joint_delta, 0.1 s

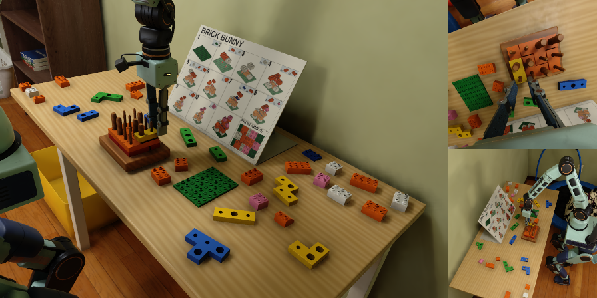R joints 18 26 26 123 -19 36 24, 426 35 91, -1 0 -100, 4 100 0, 28. Torso joints 294. Base. Camera -13 -661 539, 60 60 -53, 74 -67 7

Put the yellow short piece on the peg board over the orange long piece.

R498503497503497494503492 B500500500
